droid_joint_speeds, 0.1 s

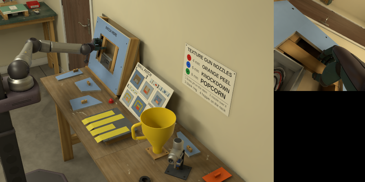R joints -61 91 -77 73 -9 -50 2, 751 359 239, 97 3 -26, -3 100 -2, 31, tips 16 23 124, 22 69 126, 4 69 125, -13 69 121, -27 65 109. Torso joints 837. Base. Camera -239 -1824 1334, 43 73 -53, 86 -50 1

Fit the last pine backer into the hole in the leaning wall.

[0.09, 0.02, 0.01, -0.14, -0.02, 0.05, 0.01, 0.84, 0.000, 0.000, 0.000, 0.000, 0.000, 0.000, 0.000, 0.000, 0.000, 0.000, 0.000, 0.000, 0.000, 0.000, 0.000, 0.000, 0.000, 0.000, 0.00]
